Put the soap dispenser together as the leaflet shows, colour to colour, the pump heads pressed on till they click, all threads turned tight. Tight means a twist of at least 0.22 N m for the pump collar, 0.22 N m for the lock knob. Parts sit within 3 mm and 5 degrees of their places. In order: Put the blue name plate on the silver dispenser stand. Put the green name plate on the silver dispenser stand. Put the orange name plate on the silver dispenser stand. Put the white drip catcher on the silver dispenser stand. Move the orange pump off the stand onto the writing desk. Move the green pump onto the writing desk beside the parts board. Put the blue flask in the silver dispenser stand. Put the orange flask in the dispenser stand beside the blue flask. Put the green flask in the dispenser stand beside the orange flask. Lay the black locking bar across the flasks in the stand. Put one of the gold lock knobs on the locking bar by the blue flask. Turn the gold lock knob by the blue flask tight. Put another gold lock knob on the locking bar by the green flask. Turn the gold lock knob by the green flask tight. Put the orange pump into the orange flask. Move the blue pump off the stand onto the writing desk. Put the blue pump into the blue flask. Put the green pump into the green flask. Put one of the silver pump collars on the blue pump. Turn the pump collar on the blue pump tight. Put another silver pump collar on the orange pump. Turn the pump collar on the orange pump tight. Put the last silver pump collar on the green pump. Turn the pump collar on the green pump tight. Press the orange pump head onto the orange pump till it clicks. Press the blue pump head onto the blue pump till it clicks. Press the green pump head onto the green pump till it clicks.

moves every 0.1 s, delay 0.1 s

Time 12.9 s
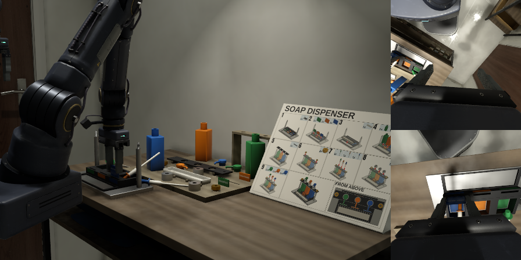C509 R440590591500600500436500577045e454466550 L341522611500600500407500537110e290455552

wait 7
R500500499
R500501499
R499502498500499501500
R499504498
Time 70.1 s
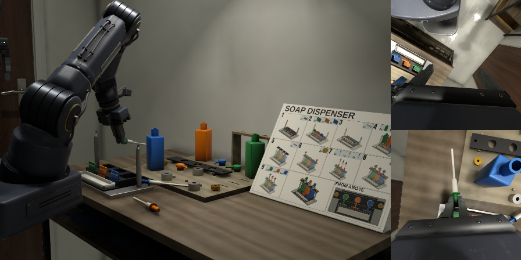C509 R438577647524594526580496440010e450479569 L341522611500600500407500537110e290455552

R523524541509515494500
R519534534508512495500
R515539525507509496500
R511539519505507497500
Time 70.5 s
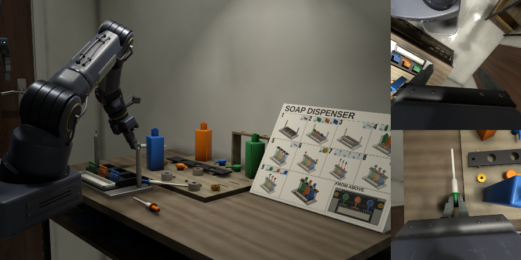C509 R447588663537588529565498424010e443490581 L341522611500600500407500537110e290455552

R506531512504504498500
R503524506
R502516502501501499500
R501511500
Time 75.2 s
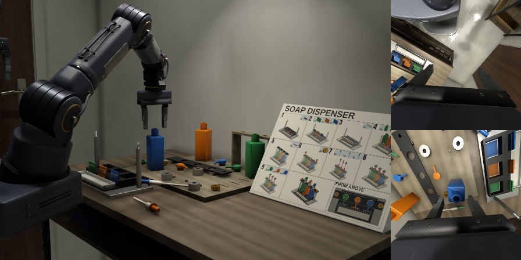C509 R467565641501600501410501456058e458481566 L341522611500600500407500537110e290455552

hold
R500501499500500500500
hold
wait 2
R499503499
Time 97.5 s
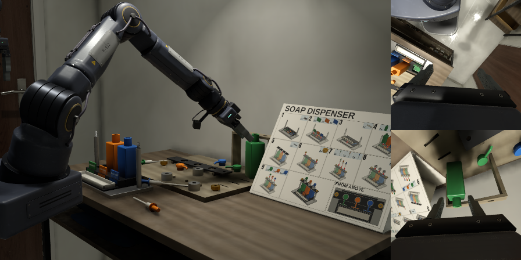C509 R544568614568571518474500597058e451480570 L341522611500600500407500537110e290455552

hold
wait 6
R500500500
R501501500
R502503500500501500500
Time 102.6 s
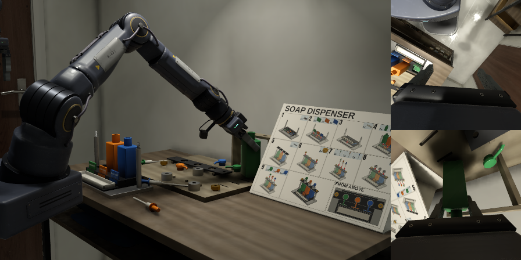C509 R549575613568571518475500597049e454485573 L341522611500600500407500537110e290455552

R466459493500498500500
R466453499500497500500e476463472
R466447503500497501500e478463466
R465447504499497501500e479467464
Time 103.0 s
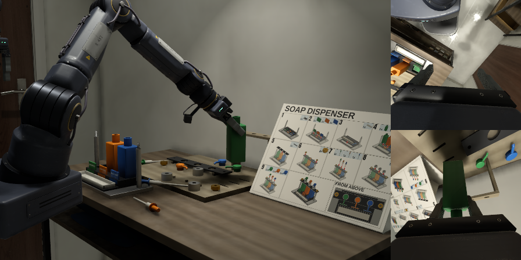C509 R535560610568571520472500596049e443471565 L341522611500600500407500537110e290455552

R461452506499496501500
R457459507500495500500
R452472508500495500500
R445482510500494500500
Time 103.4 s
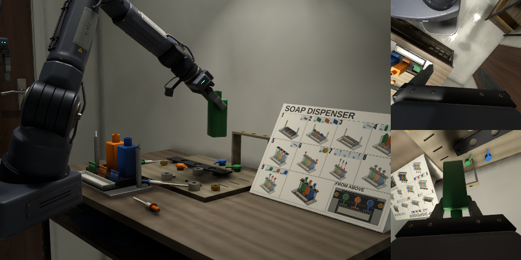C509 R520541612566572524466500594049e434458551 L341522611500600500407500537110e290455552

R440492511500494500500
R438497511500494500500
R435499511500493500500
R437500510499493500500
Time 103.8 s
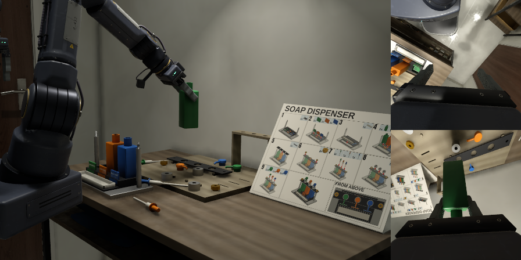C509 R495536617563572530458500591049e420454544 L341522611500600500407500537110e290455552

R436500511500493501500
R436500511500493501500
R436499511500493500500
R436499511500493499500
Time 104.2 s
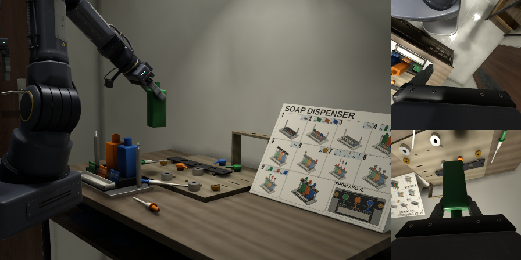C509 R469536622560572535449500586049e408453539 L341522611500600500407500537110e290455552

R437500510500493500500
R438501510500493500500
R443507509501494500500
R454517507501495499500
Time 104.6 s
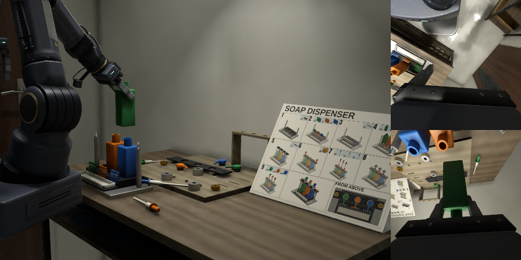C509 R443536626557571541441500581049e397454536 L341522611500600500407500537110e290455552

R468530505501496500500
R479542503
R491548501500499500500
R497549499
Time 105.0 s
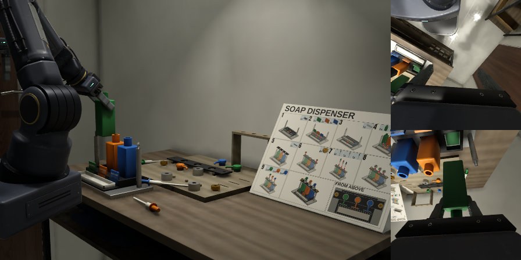C509 R428547629555571545437500578049e385460540 L341522611500600500407500537110e290455552

R500541498
R501532498
R501521499
R501514499
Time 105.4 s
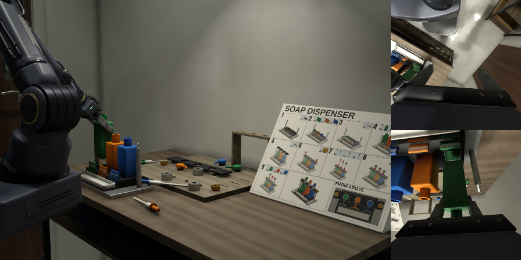C509 R427565629555570545436500577049e374470549 L341522611500600500407500537110e290455552

R500507499
R501504498
hold
R501500499
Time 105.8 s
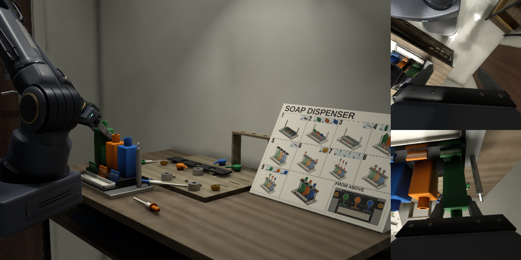C509 R427570629555571545436500577049e372474552 L341522611500600500407500537110e290455552

hold
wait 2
R500499498
hold
hold
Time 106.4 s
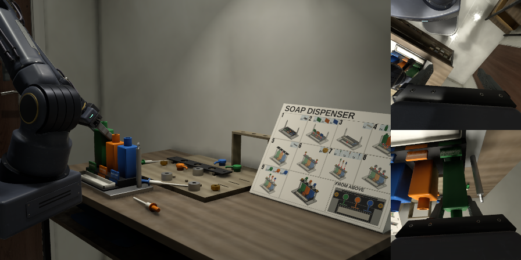C509 R427570629555571545436500577049e371474552 L341522611500600500407500537110e290455552

hold
hold
hold
R502500498
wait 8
R501500499
R501502499500499501500
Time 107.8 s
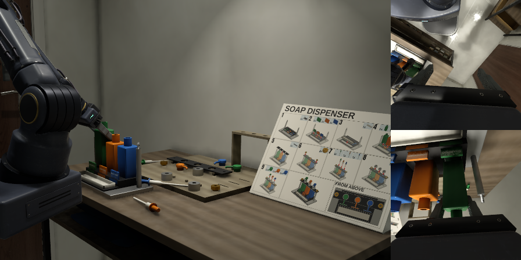C509 R427570629555571545436500577049e371474552 L341522611500600500407500537110e290455552

R501504500
R501505499
R500505499
R500505498
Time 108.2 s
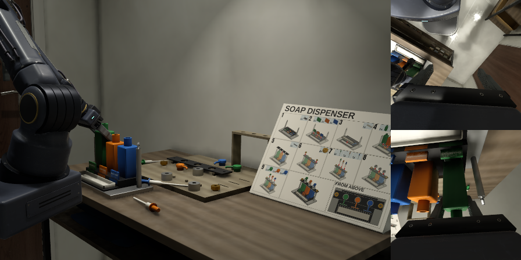C509 R428572629554571545436500577049e371475553 L341522611500600500407500537110e290455552

R500504499
R501505499
R501505499
R500505499
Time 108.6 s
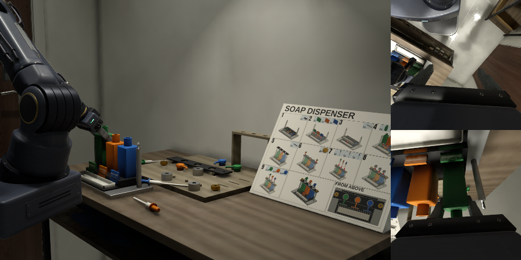C509 R428574629554571545436500577049e370477554 L341522611500600500407500537110e290455552

R500504498
R501505498
R501505499
R501505499
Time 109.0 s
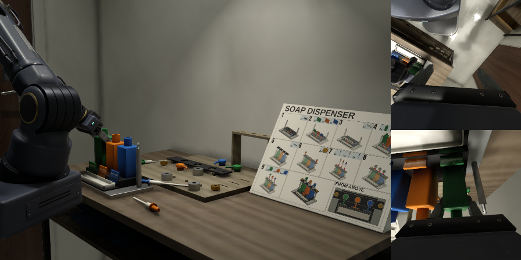C509 R428576629554571545436500577049e369479555 L341522611500600500407500537110e290455552

R500503499
hold
hold
hold
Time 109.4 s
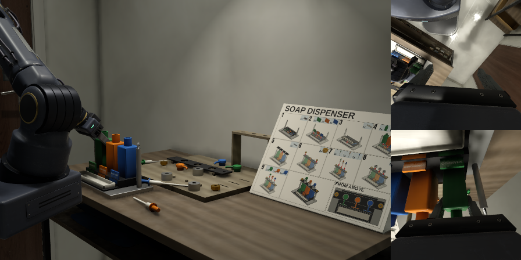C509 R428578629554571545436500577049e368480556 L341522611500600500407500537110e290455552

R500500499500500500510
R500500499500500500509
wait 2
R501499498
hold
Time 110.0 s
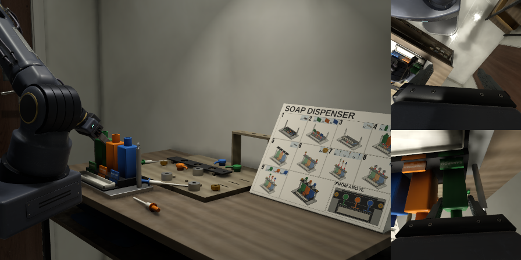C509 R427578629554571545436500577058e368480556 L341522611500600500407500537110e290455552

hold
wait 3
R501496499
R501492499
R500485499e510486494
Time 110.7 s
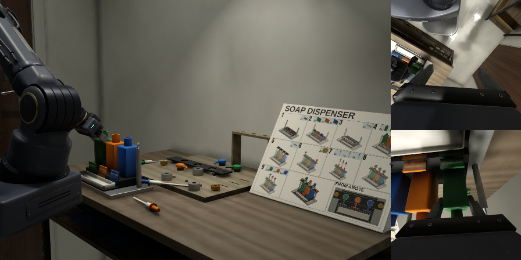C509 R428578629554571545436500577058e368480556 L341522611500600500407500537110e290455552

R501478499e514481490
R503471499501501501500e521475487
R508467499501503503500e528472487
R518469500502507507500e538471492
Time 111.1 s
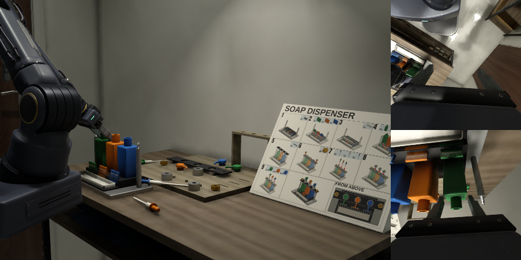C509 R428569629554571545436499577058e374472552 L341522611500600500407500537110e290455552

R529476502503511512500
R542485504504517517500
R552493505504522521500
R557499505504525523500
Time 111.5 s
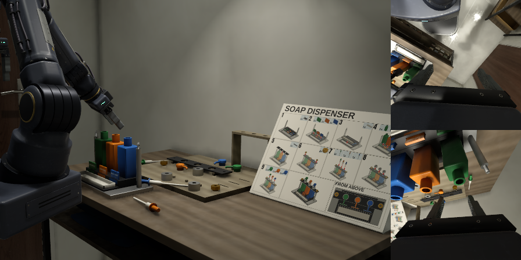C509 R439559630548578540450487585058e393461551 L341522611500600500407500537110e290455552

R560501505503527523500
R559501504502528522500
R561501504501529522500
R559502505500529520500
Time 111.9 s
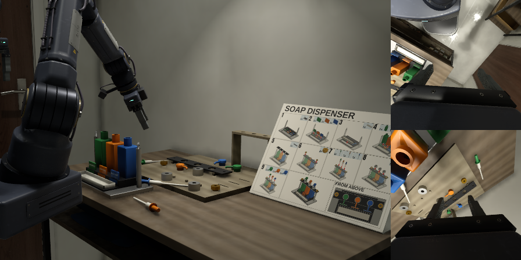C509 R463560633534590527492474596058e422461557 L341522611500600500407500537110e290455552

R560503505498530519500
R555510505497529517500
R550517504496527514500
R545529503496524512500
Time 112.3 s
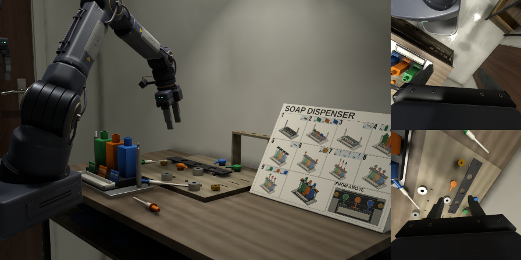C509 R486562636517598514538480590058e441471566 L341522611500600500407500537110e290455552

R539538503496521509500
R533545502496518507500
R527546502496515506500
R521542502497511505500
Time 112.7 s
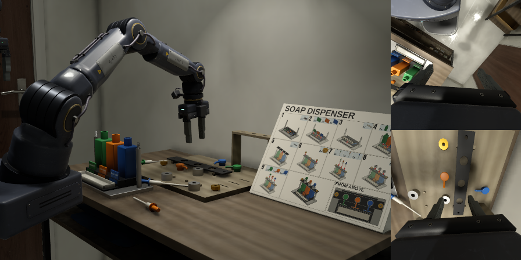C509 R503576637505600504566494575058e455491577 L341522611500600500407500537110e289455552

R515535501498508503500
R508522501500504501500
R503514499500502500500
hold
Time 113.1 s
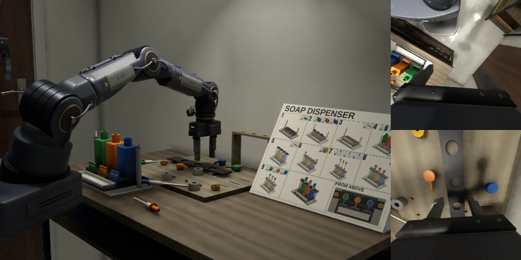C509 R510591638500600500575500566058e462508581 L341522611500600500407500537110e289455552

hold
hold
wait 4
R499499500
hold
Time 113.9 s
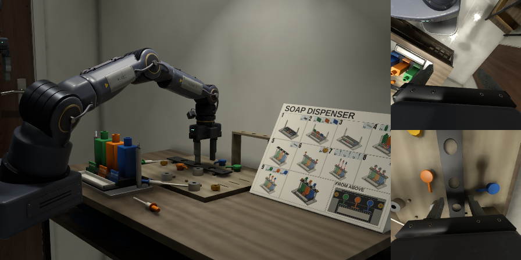C509 R510593638500600500576500565058e462509581 L341522611500600500407500537110e290455552

hold
hold
R499503499
R499506499
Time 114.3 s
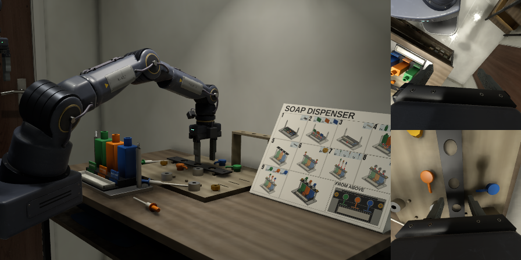C509 R510593638500600500576500565058e462509581 L341522611500600500407500537110e290455552

R498511499
R499512499
R499512499
R500508499
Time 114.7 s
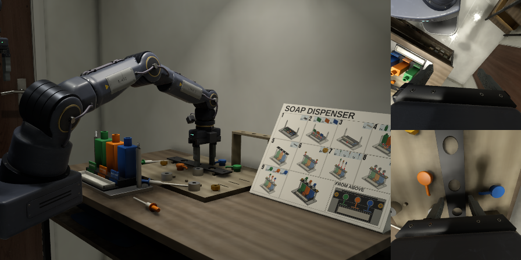C509 R510598638500600500576500565058e462511581 L341522611500600500407500537110e290455552

hold
hold
R499499500500500500482
hold
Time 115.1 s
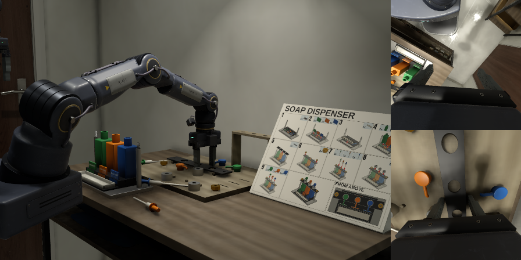C509 R510599638500600500576500565058e463513582 L341522611500600500407500537110e289455552

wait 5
R499499499500500500490
hold
hold
R500499499
hold
hold
hold
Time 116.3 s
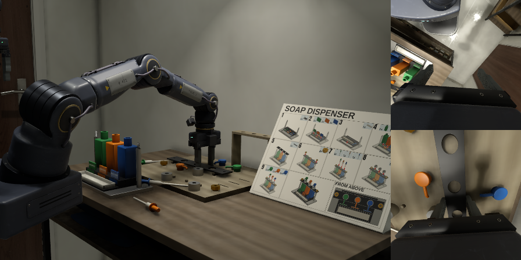C509 R510599638500600500576500565047e463513582 L341522611500600500407500537110e289455552

R499495498
R497491498
R492482496
R485475492
R476466487
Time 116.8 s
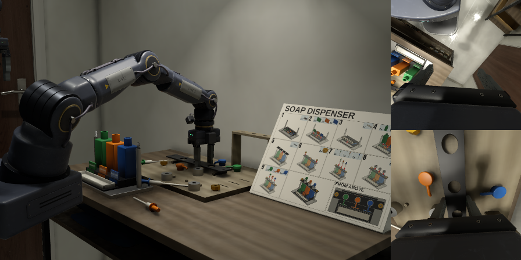C509 R508596638500600500576500565047e461509581 L341522611500600500407500537110e289455552

R467460483
R459461480500501500500
R453465477
R449471475
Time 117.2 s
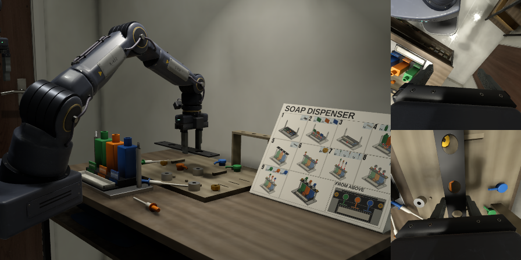C509 R496582632500600500576500565047e452488576 L341522611500600500407500537110e290455552

R447474474
R445476473
R446478473
R446479473499501501500
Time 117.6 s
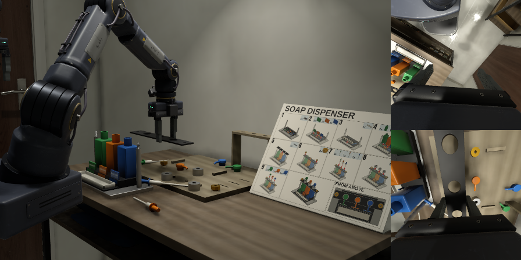C509 R474571621500600500576499565047e439469565 L341522611500600500407500537110e290455552

R446478473
R451481475
R458486479
R468492484500501500500
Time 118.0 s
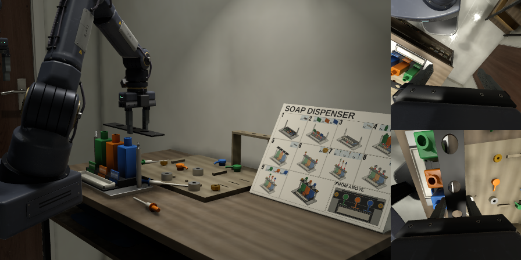C509 R453562610500600500577500564047e429458552 L341522611500600500407500537110e290455552

R478498489
R489504494
R496507497
R500507499
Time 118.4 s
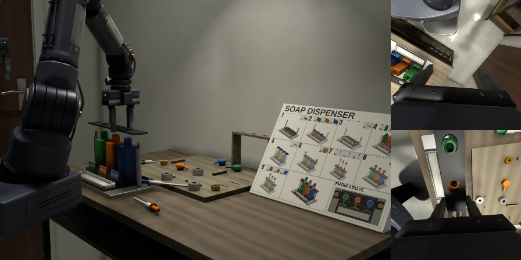C509 R443561606500600500577500564047e425455546 L341522611500600500407500537110e290455552

R501505499
R500502499
hold
hold
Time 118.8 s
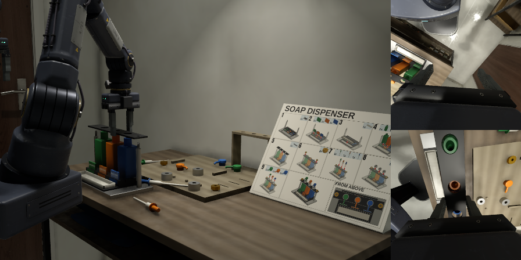C509 R443564606500600500577500563047e425456548 L341522611500600500407500537110e290455552

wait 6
R500501499
R500503499
R500504499
R500504499
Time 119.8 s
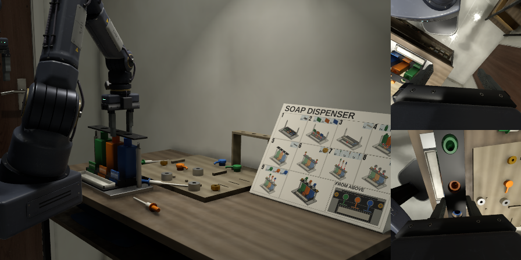C509 R443565606500600500577500564047e425456548 L341522611500600500407500537110e290455552

R500504499
R500504499
R500504499
R500505499
